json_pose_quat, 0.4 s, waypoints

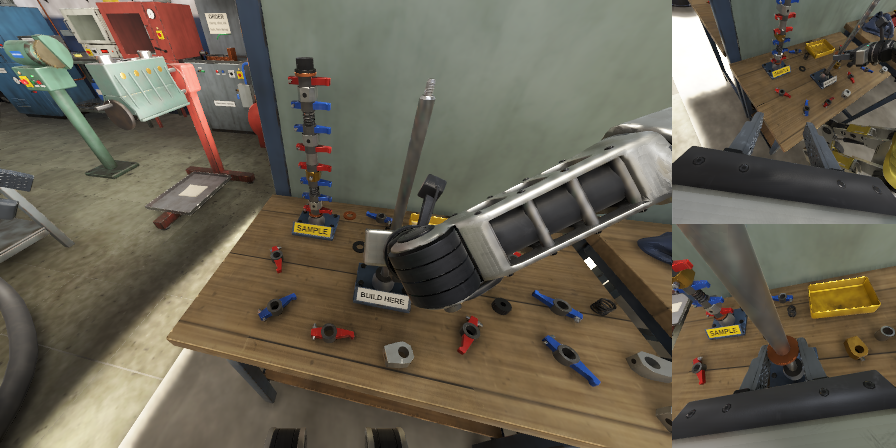R 409 -105 150, 76 -8 -64, -11 -99 0, 37. L 336 372 304, 44 -63 -64, -82 -57 0, 56. Base. Head 0 42. Camera 123 0 446, 75 0 -66, 0 -100 0
{"right": {"position": [0.409, -0.105, 0.150], "rotation": [0.023, 0.904, -0.051, 0.424], "gripper": 0.037}, "left": {"position": [0.336, 0.372, 0.304], "rotation": [0.195, 0.803, -0.420, 0.374], "gripper": 0.056}, "base": [0.000, 0.000, 0.000], "head": [0.000, 0.727]}

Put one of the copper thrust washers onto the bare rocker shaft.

{"right": {"position": [0.412, -0.103, 0.073], "rotation": [0.034, 0.903, -0.074, 0.423], "gripper": 0.000}, "left": {"position": [0.337, 0.372, 0.304], "rotation": [0.196, 0.803, -0.420, 0.374]}, "head": [0.000, 0.725]}
